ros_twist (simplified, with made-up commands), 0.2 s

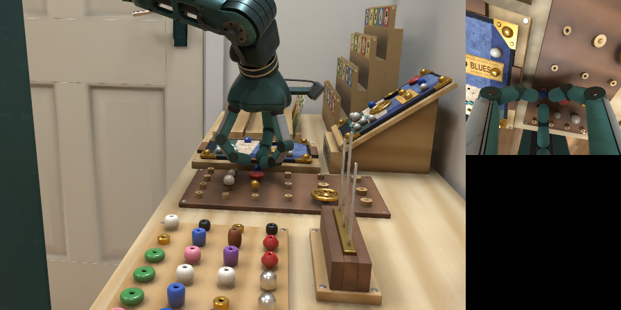R 261 -109 17, -1 0 -100, -73 -68 1, 20, tips 0 -18 136, 16 9 136, -16 9 136. Base. Camera -111 -777 248, 42 86 -27, 90 -44 2

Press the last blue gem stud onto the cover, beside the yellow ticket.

twist: {linear: {x: 0.000, y: -0.002, z: -0.035}, angular: {x: 0.02, y: -0.04, z: 0.04}}
gripper: {position: 0.020}
thumb: {thumb_x: 0.000, thumb_y: 0.000, thumb_z: 0.000}
index: {index_x: 0.000, index_y: 0.000, index_z: 0.000}
middle: {middle_x: 0.000, middle_y: 0.000, middle_z: 0.000}
cmd_vel: {linear: {x: 0.000, y: 0.000}, angular: {z: 0.00}}
